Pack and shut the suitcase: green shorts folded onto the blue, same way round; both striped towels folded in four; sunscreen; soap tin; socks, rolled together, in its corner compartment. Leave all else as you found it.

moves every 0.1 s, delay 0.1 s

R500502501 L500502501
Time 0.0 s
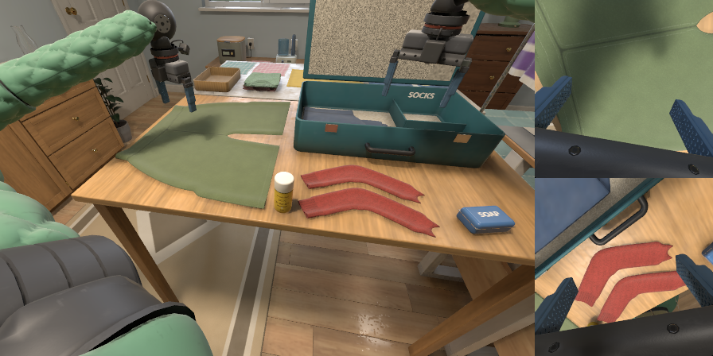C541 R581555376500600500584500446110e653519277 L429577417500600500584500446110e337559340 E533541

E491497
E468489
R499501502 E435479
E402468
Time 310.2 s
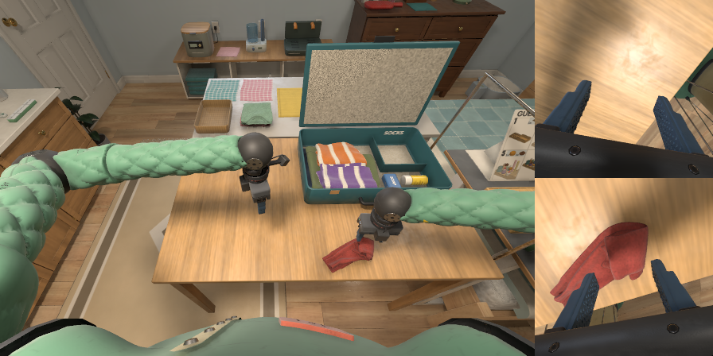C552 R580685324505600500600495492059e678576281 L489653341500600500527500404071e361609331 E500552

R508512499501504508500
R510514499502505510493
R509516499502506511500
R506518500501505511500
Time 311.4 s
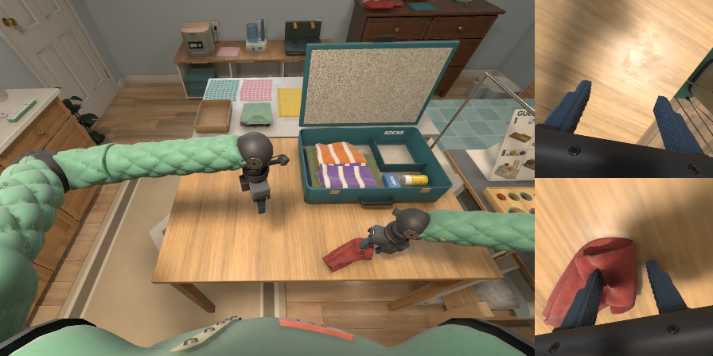C552 R585704323477597505595524481049e682576269 L489653341500600500527500404071e360608332 E500552

R498503500
hold
R498503500499500500493
R497503500
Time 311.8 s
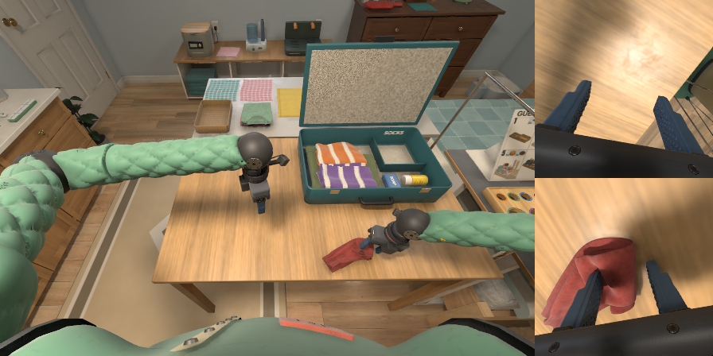C552 R586704323477597505595524481050e682576269 L489653341500600500527500404071e360608332 E500552

R496502501500500500493
R496502501500500500493
R497501501500500500493
R497501501
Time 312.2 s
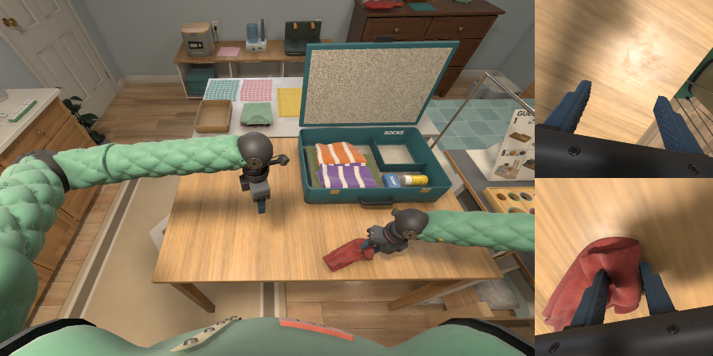C552 R585704323477597505595524481031e681576270 L489653341500600500527500404071e360608332 E500552

R497501501500500500493
R496501501
R496501501499500500493
R496501501
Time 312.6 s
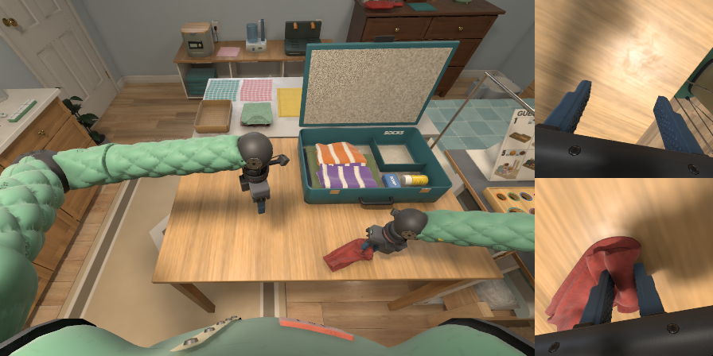C552 R584704323476597505595524481018e681577270 L488653341500600500527500404071e360608332 E500552

R497501501500500499493
R497501501
R497502501500500500496
R496502501
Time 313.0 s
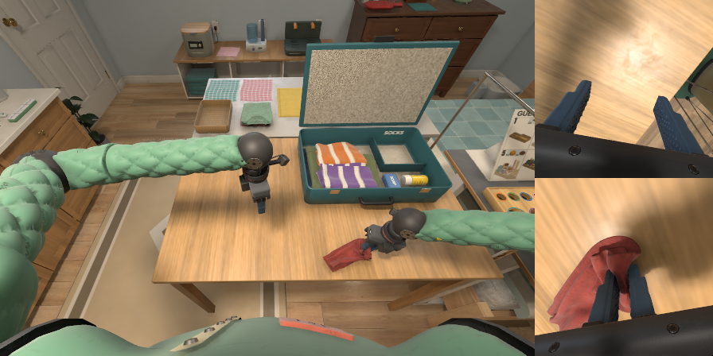C552 R583703323477597505595524481010e681577271 L489653341500600500527500404071e360608332 E500552

R496501501500500500497
R496501501
R496501501499500500497
R497501501499500500497
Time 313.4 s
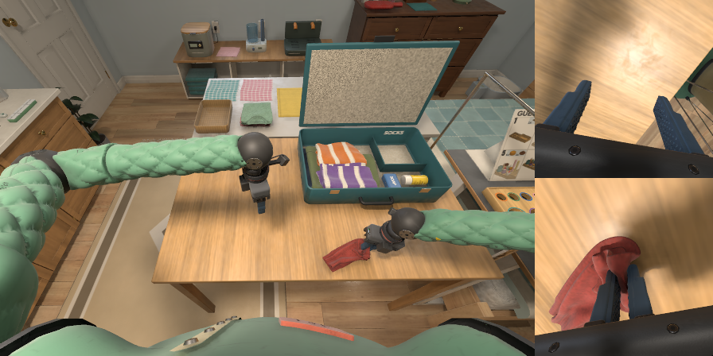C552 R582703323476597505595524481010e681577271 L488653341500600500527500404071e360608332 E500552

R498502501500500499497
hold
R499502501500500500500
hold
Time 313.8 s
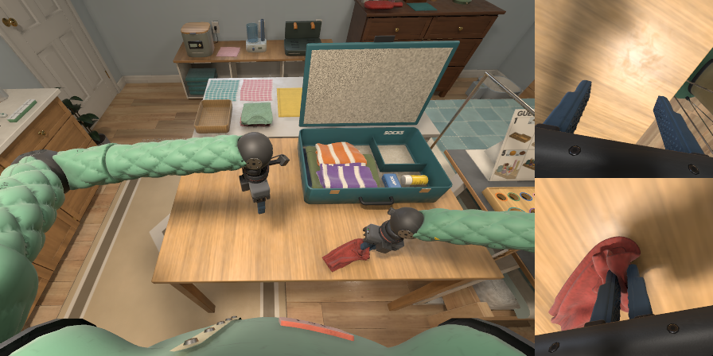C552 R581703323477597505595524481010e681578272 L488653341500600500527500404071e360608332 E500552

hold
hold
R498500501499499497500
R498499501499498494500
R498498501499497492500
